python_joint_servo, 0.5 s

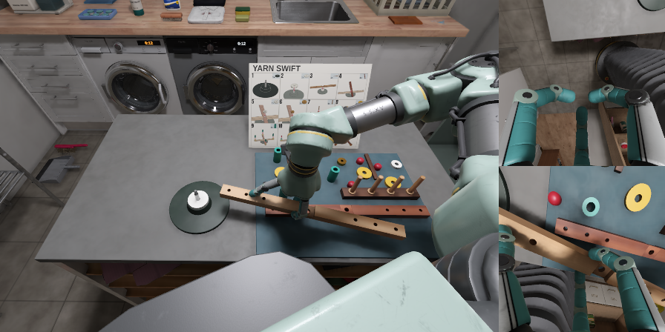R joints 91 58 -112 135 -131 90 0, 341 -259 100, 0 -1 -100, -62 -78 1, 85, tips 0 -106 133, 21 8 149, -21 8 149. L joints 120 65 -106 123 -111 114 -69, 383 319 294, 0 0 -100, 3 -100 0, 22, tips 0 19 133, 17 -10 133, -16 -10 133. Torso joints 448. Base. Head -24 50. Camera 97 -31 630, 59 -26 -77, -40 -92 0
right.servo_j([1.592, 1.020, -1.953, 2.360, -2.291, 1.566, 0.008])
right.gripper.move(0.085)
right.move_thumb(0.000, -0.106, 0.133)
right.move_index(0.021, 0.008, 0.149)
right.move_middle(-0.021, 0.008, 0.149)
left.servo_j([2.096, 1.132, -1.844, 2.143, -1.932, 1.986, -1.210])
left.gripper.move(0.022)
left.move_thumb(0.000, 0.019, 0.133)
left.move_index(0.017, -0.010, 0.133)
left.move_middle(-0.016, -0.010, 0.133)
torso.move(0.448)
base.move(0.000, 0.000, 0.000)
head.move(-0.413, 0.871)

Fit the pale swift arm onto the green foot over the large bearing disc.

right.servo_j([1.591, 0.613, -1.811, 2.001, -2.137, 1.626, 0.278])
right.gripper.move(0.070)
right.move_thumb(0.000, -0.105, 0.133)
right.move_index(0.005, 0.004, 0.143)
right.move_middle(-0.006, 0.006, 0.143)
left.servo_j([2.103, 1.132, -1.841, 2.143, -1.928, 1.993, -1.214])
left.move_index(0.017, -0.009, 0.133)
torso.move(0.446)
